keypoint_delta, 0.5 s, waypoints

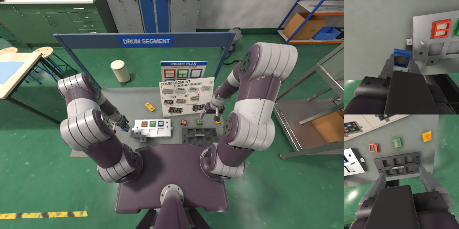R 242 653 350, 0 100 0, 100 0 2, 94. L -345 782 325, 0 100 0, 96 0 -27, 39. Base. Camera 884, 0 87 48, 100 0 0

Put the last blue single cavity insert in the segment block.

R501500500500501501500501501 L615510493494500516509500484 B500500500
